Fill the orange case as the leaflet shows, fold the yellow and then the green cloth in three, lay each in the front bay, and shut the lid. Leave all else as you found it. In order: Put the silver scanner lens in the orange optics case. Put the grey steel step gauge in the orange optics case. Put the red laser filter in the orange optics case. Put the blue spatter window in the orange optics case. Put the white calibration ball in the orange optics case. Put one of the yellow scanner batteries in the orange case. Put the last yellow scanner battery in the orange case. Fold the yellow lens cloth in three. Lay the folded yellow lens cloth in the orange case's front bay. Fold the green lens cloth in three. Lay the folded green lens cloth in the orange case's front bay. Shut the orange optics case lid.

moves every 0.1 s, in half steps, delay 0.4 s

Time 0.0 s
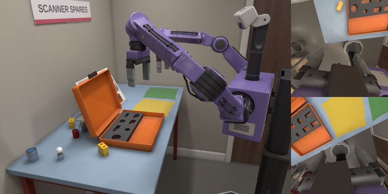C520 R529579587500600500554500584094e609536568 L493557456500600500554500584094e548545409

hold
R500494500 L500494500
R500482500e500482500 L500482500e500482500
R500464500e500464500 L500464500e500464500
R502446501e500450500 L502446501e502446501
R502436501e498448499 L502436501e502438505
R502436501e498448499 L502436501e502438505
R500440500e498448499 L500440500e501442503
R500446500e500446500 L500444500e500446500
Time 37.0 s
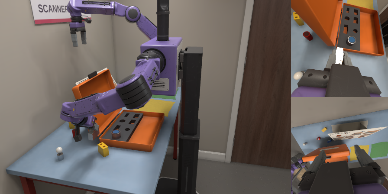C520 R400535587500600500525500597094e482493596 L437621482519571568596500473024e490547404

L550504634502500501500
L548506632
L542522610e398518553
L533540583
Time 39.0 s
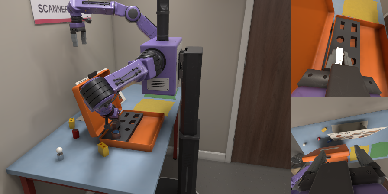C520 R400535588500600500525500597094e483492596 L456634529519571568596500473024e458554420

L500500500
L500504500
L500506500
L501508498
L503510499
L502510501
L502512501
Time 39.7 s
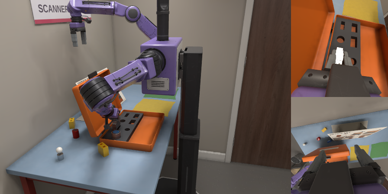C520 R400535588500600500525500597094e483492596 L456635529519571568596500473024e458554420

L500496500
hold
hold
hold
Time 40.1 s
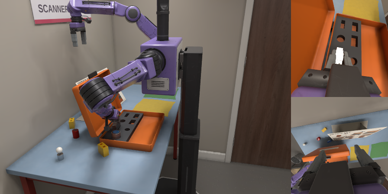C520 R400535587500600500525500597094e483492596 L456636529519571568596500473024e457554420

hold
hold
L502492501
L502488501
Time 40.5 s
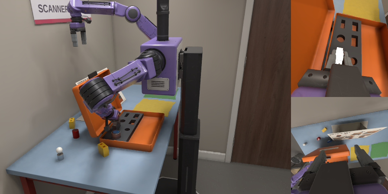C520 R400535588500600500525500597094e483492596 L456637529519571568596500473024e457554420

L504486501505500498500
L504488501510500497500
hold
hold
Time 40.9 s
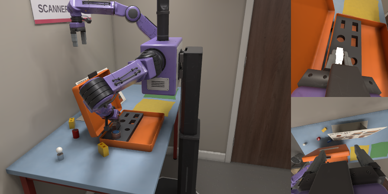C520 R400535588500600500525500597094e483492596 L455636529519571568596500473024e457554420

hold
hold
hold
hold
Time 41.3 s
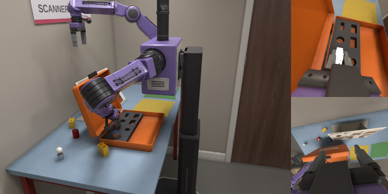C520 R400535588500600500525500597094e483492596 L456635529519569570596500473024e459554420

hold
L503496499
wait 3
L500498500
L500502500500498500500
L501506498
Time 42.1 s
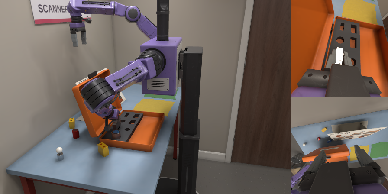C520 R400535588500600500525500597094e483492596 L456635529520568571596500473024e459554419

L501508498
L501510498
L500510500
L500512500
L500496500
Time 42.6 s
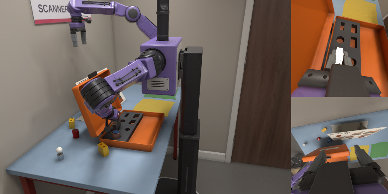C520 R400535588500600500525500597094e483492596 L456636529519568571597500474024e459554419

L500496500
hold
hold
hold
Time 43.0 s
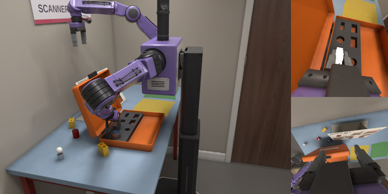C520 R400535587500600500525500597094e483492596 L456637529519567572597500474024e459555420

hold
L501492498
L500488500
L500488500497500501500
